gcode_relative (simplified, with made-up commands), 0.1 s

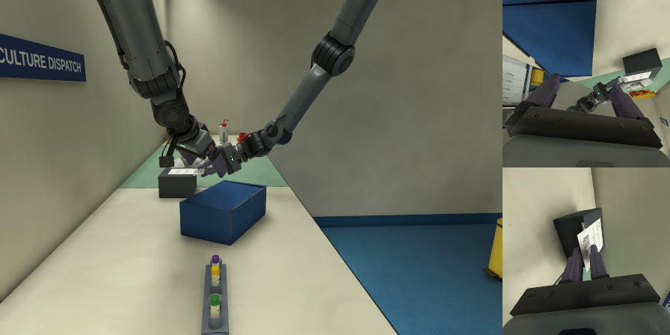R 584 -281 80, 80 42 -42, 37 20 91, 18. L 430 -60 160, 2 -69 -73, 97 -15 17, 94. Base. Camera -14 636 346, 41 -89 -23, -91 -42 2

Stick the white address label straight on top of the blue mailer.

T1 G91 G1 X0.0 Y0.0 Z0.0 A0.0 B0.0 C0.0 S0.0
